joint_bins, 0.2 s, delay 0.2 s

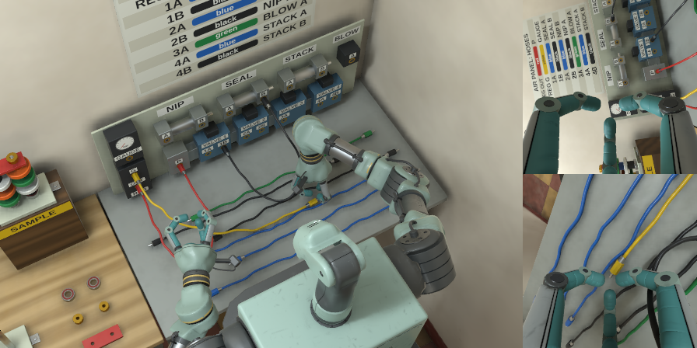R joints 42 30 -48 72 98 -126 68, 480 -277 43, -24 -2 -97, 97 6 -24, 19, tips 0 -17 133, 15 9 133, -16 9 133. L joints 2 31 -42 130 -26 -41 85, 464 76 269, 91 -41 0, -13 -28 -95, 29, tips 0 23 132, 19 -11 132, -19 -11 132. Torso joints 509. Base. Camera -295 292 1761, 45 -23 -86, -47 -88 -1

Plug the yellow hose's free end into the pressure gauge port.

127 125 128 122 122 133 124 20 128 128 130 128 129 131 128 129 131 128 128 128 128 128 128 128 52 128 128 128 128 128 128 128 128 128 128 128 128 128
